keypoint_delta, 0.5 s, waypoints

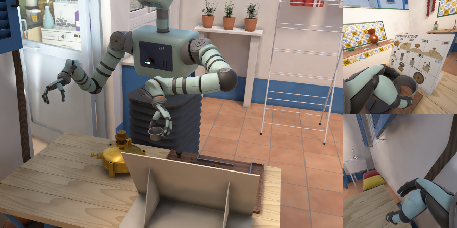R -500 573 1458, 28 64 -71, -93 0 -36, 50, tips 12 8 105, 18 71 105, 4 70 105. L -39 606 1224, -35 81 -46, -81 -2 58, 42, tips 13 -11 104, 18 -66 105, 3 -65 105. Base. Camera 805, 1 39 92, 100 -3 0

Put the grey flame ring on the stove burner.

R499500500497500499505500502t500500500i500499500m500500500 L416498544475482519430481515t499488499i500507499m500504499 B500500500
